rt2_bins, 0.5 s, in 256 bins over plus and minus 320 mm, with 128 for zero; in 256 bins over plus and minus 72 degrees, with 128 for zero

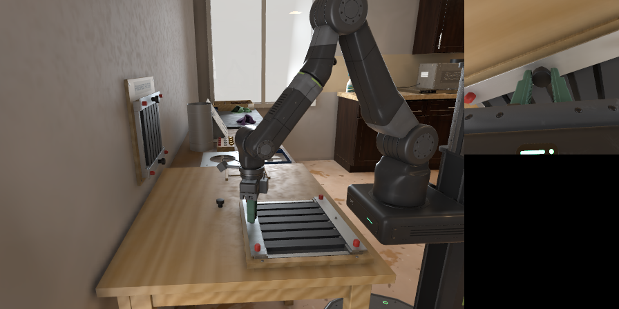R 523 63 50, 0 0 -100, -27 -96 0, 26. Base. Camera 592 824 464, -2 -96 -29, -100 3 -3

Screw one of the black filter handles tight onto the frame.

0 128 128 128 128 128 22 255 128 128 128
